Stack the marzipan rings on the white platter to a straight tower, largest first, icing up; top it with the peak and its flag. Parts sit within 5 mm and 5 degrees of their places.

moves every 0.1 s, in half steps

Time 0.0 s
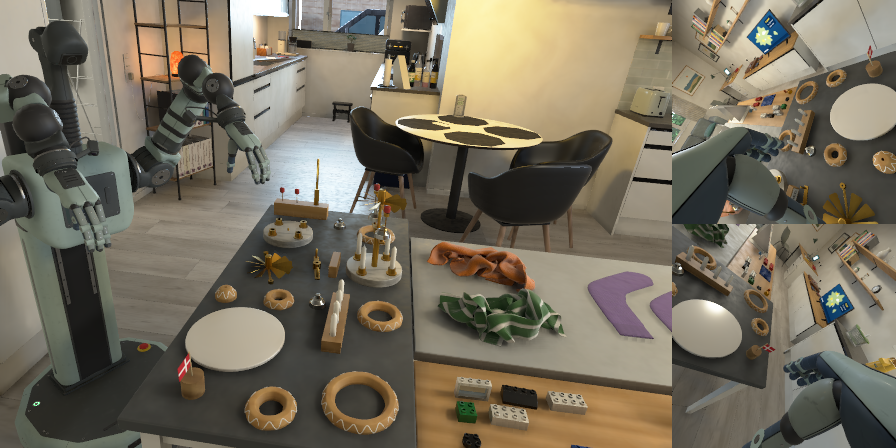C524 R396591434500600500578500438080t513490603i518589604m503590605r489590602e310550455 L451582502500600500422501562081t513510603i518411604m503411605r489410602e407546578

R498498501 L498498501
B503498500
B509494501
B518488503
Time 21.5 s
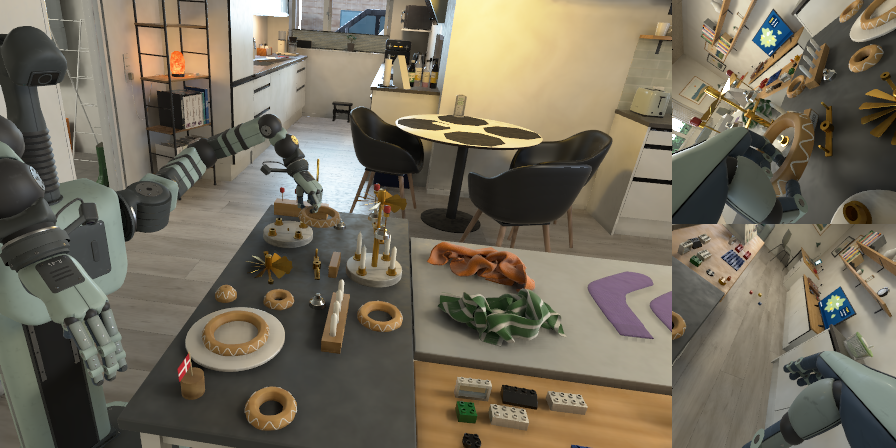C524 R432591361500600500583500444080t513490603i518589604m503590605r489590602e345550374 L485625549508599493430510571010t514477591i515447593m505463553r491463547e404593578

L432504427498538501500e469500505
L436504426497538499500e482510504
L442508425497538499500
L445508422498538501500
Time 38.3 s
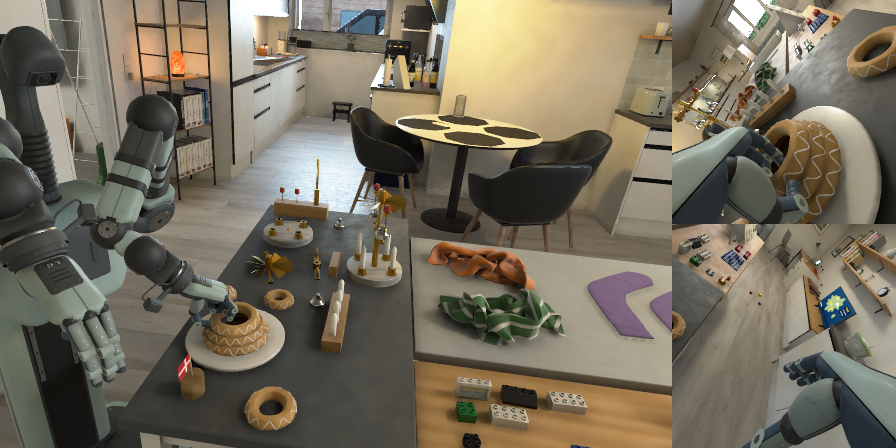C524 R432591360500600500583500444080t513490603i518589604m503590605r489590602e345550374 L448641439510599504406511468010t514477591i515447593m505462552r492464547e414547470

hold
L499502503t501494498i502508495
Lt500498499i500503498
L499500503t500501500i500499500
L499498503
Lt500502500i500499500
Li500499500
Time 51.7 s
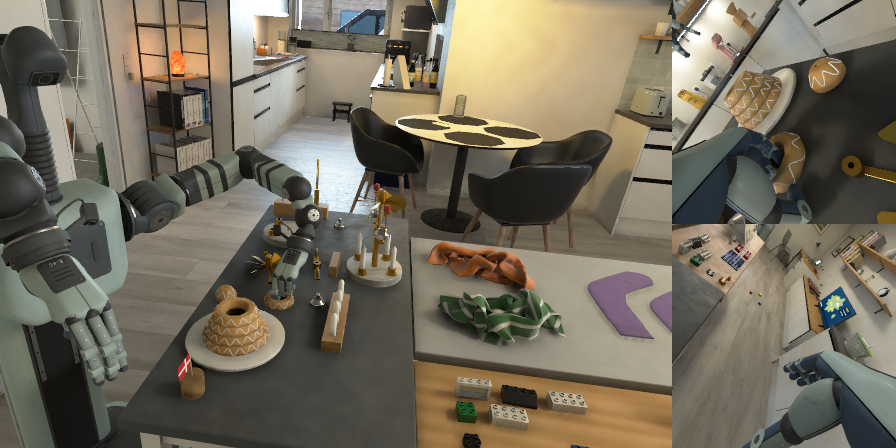C524 R432591361500600500583500444080t513490603i518589604m503590605r489590602e345550374 L476653484498600495535506594018t514482590i514440592m505463562r492466555e443592556

hold
Lm500500502
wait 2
Lt499499501i500502500
Lt500495500i501505500
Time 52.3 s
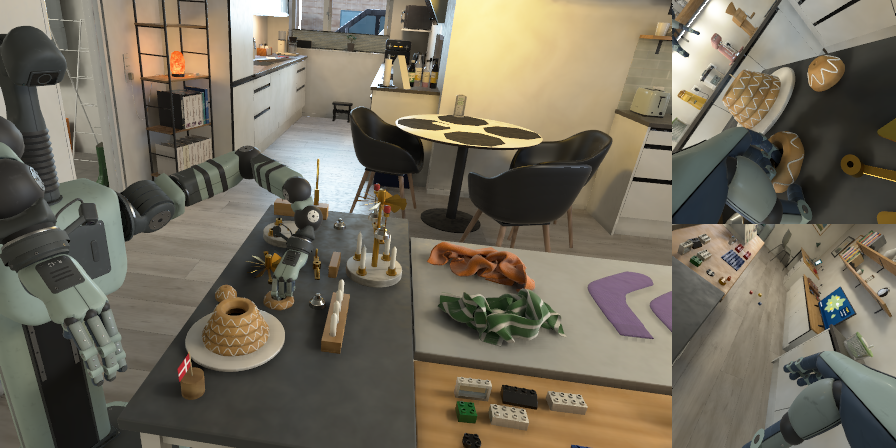C524 R432591361500600500583500444080t513490603i518589604m503590605r489590602e345550374 L476653484498600494535506594018t514482590i514440592m506463561r492466555e443592556

hold
Li500505500m500500501
Li499500500
Lt500498501i500499500
Lt500501500i501502499
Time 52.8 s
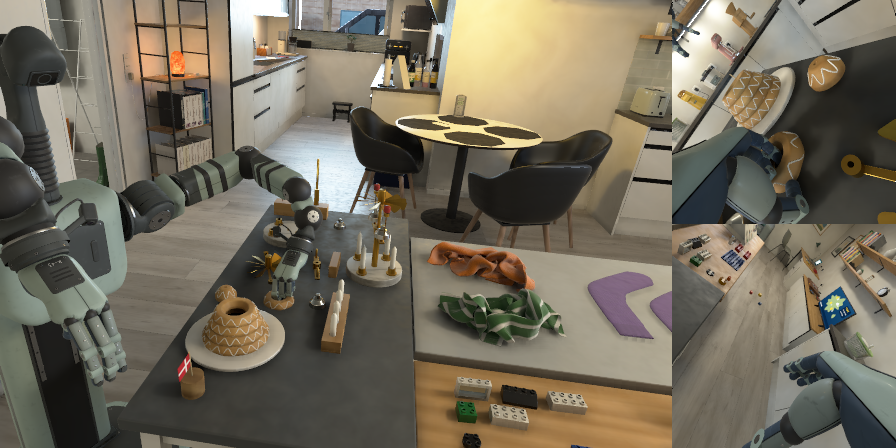C524 R432591361500600500583500444080t513490603i518589604m503590605r489590602e345550374 L476653484498600494535506594011t514477590i514443592m506464561r492466555e443592556

Lt500499499i501506498m500500499r500500498
Lm500500498
L496494502t500498499m500500497r500500497
L497482503t500497499
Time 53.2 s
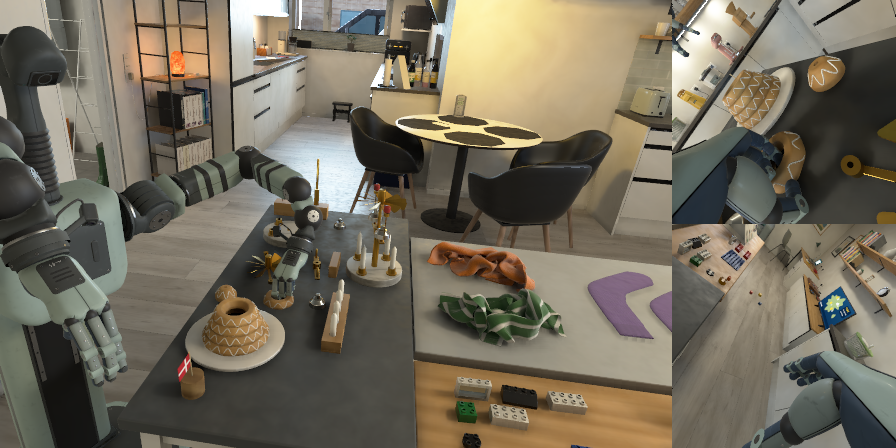C524 R432591361500600500583500444080t513490603i518589604m503590605r489590602e345550374 L476653484498600495535506594010t514477590i515446591m506463559r492466553e443592556

L498468501i501505499m500500498r500500498
L497456497500498500500t501496499i501506498m500500498r500500498e501496497
L493442494e501496497
L491432489498496501500t500494498i501508497m500500498r500500498e500490496
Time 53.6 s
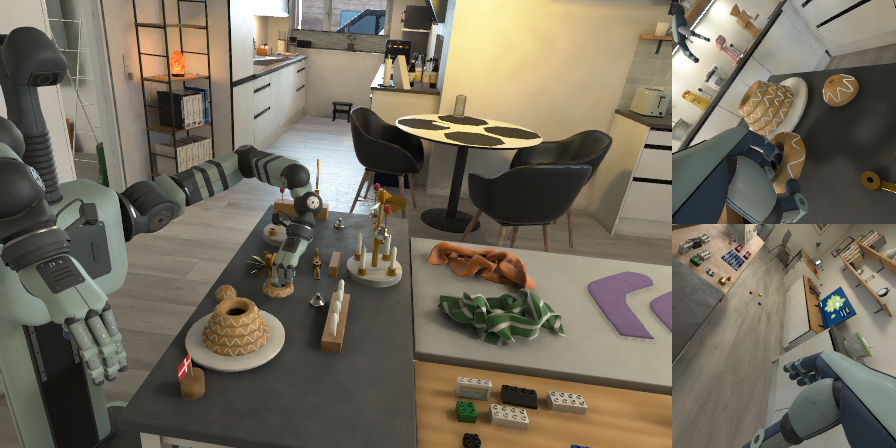C524 R432591361500600500583500444080t513490603i518589604m503590605r489590602e345550374 L476642484498600494534506594010t515477590i515446592m506463556r492466551e443591556

L486420473498494501500e500476491
L477416458500494500500m500500498r500499498e506472484
L466428439500494500500
L459446424500494500500
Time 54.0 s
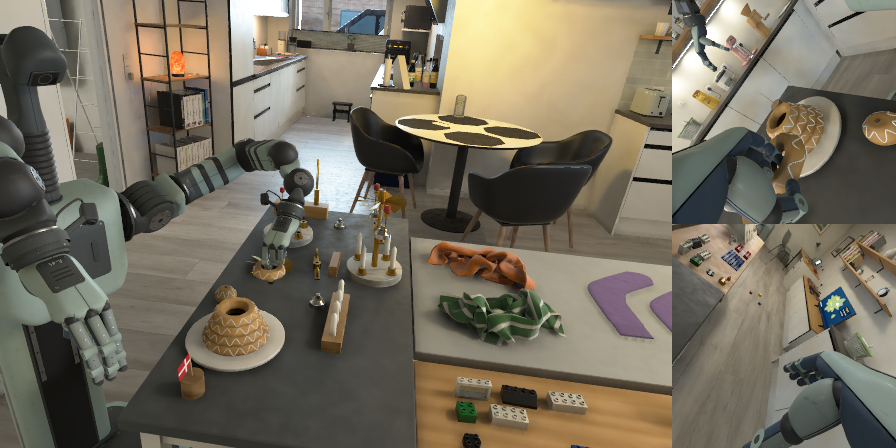C524 R432591361500600500583500444080t513490603i518589604m503590605r489590602e345550374 L470626473498600494529507595009t514477590i515446592m506463554r492465548e444586554

L455462415498494501500m500499498r500499499
L452478414498494501500
L455494419498494501500
L462506430
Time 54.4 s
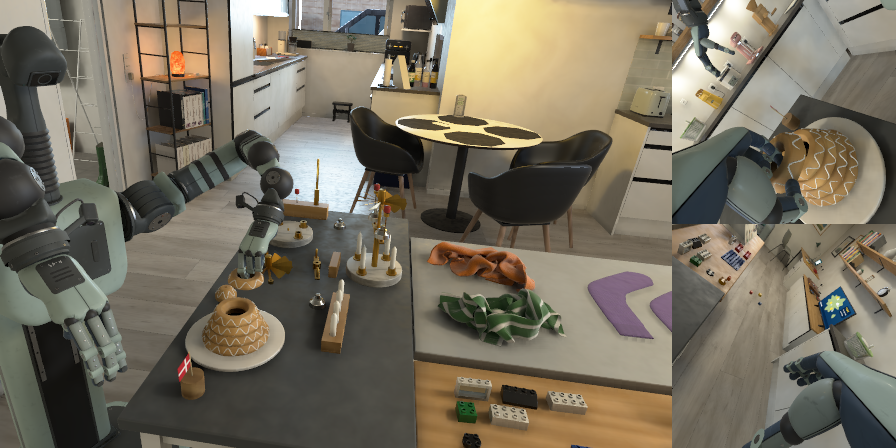C524 R432591361500600500583500444080t513490603i518589604m503590605r489590602e345550374 L461622455498600493525507597010t514476590i515446592m506462553r492465548e446579546

L473518449497496499500
L481528467
L491526484498498501500
L496520495
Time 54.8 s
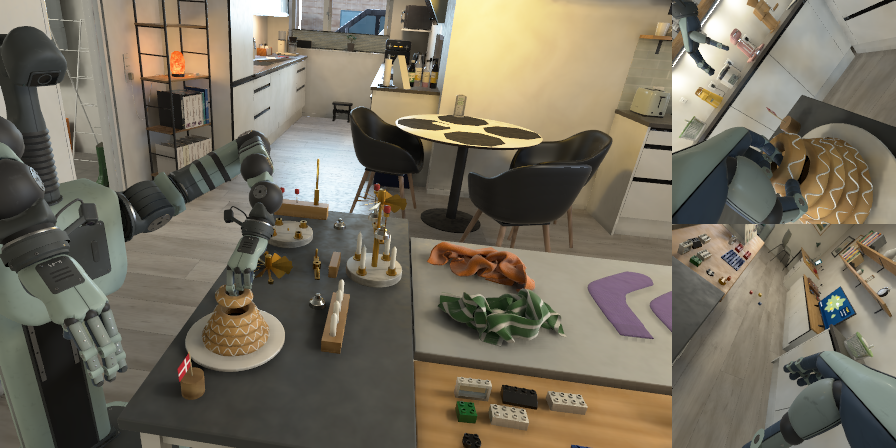C524 R432591361500600500583500444080t513490603i518589604m503590605r489590602e345550374 L458628448498600492523508597010t514476590i515446592m506462553r492465548e449578542

L497510499
hold
hold
L500510500
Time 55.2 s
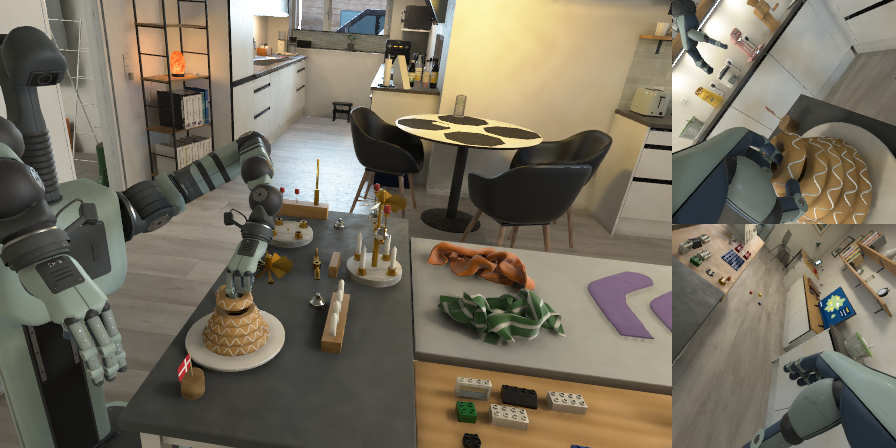C524 R432591361500600500583500444080t513490603i518589604m503590605r489590602e345550374 L458629448498600492523508597010t514476590i515446592m506462553r492465548e449578542

L501518497
L499518498
L498512501
L498504501497500499500
